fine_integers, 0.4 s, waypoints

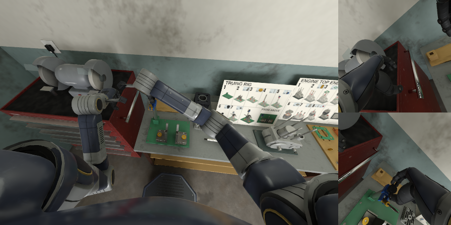R 502 145 271, 0 0 -100, 99 11 0, 26, tips 15 26 125, 24 67 125, 6 67 125, -10 42 56, -22 41 51. L 464 333 257, 21 8 -97, -94 -25 -23, 56, tips 15 -12 125, 24 -82 125, 7 -83 125, -10 -40 66, -22 -39 59. Base. Camera 105 10 730, 56 6 -82, 11 -99 0
50211,14509,27073,20947,23338,20,2599,1460,2617,12455,2394,6714,12543,604,6717,12513,-988,4174,5609,-2219,4058,5089,46353,33301,25692,-23381,17895,-1855,5575,1529,-1167,12458,2382,-8231,12520,681,-8253,12519,-982,-4034,6601,-2162,-3934,5921,0,0,0

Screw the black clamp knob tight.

50266,14445,27019,12995,28568,17,3209,1455,2373,12460,2390,7004,12554,603,6991,12523,-988,4120,5954,-2120,3952,5432,46340,33280,25689,-23297,18056,-1940,5602,1541,-1134,12459,2381,-8251,12521,679,-8267,12519,-987,-4024,6521,-2142,-3937,5928,0,27,3
